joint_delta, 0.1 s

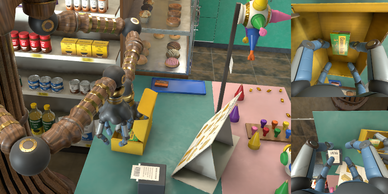R joints 28 78 -86 116 81 -98 27, 554 -3 218, 0 0 -100, 50 87 0, 59, tips 0 -40 179, 39 0 179, 0 39 179, -39 0 179. L joints 55 78 -114 126 57 -91 132, 523 270 54, 8 26 -96, -55 -79 -26, 93, tips 0 56 179, 57 0 179, 0 -56 179, -56 0 179. Torso joints 340. Base. Camera 1034 -962 1140, -29 78 -56, 93 37 3

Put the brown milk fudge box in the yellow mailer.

R500500500500500500500501t500501500i500500500m500500500r499500500 L510515492572426474568499t500500500i500500500m500500500r500500500 B500500500
